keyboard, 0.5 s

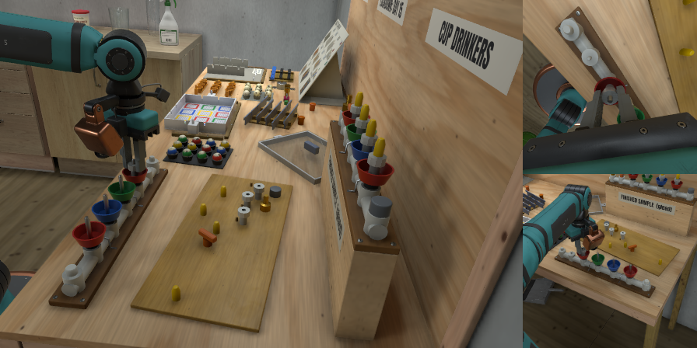R -244 403 745, 0 100 0, 90 -1 -43, 23. Camera 496, 3 48 87, 100 -6 0

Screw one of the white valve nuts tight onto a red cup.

> s1 e36 x5
